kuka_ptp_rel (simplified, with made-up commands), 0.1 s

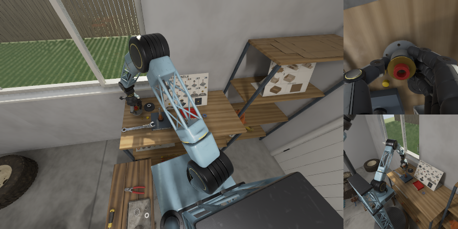R joints -16 48 8 92 -10 41 54, 738 264 55, 0 0 -100, 90 -44 0, 51, tips 0 -35 176, 30 22 176, 0 40 179, -30 24 177. Torso joints 532. Camera 10 179 855, 57 -20 -80, -33 -94 0

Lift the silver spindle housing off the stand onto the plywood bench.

PTP_REL {A1 0.04, A2 -0.36, A3 0.05, A4 0.09, A5 0.05, A6 0.25, A7 -0.04}
GRIP(68.0)
SET_thumb({thumb_x 0.0, thumb_y -5.4, thumb_z -0.2})
SET_index({index_x 0.0, index_y 8.1, index_z 0.0})
SET_middle({middle_x 0.0, middle_y 2.5, middle_z -1.0})
SET_ring({ring_x 0.0, ring_y 10.1, ring_z -1.0})
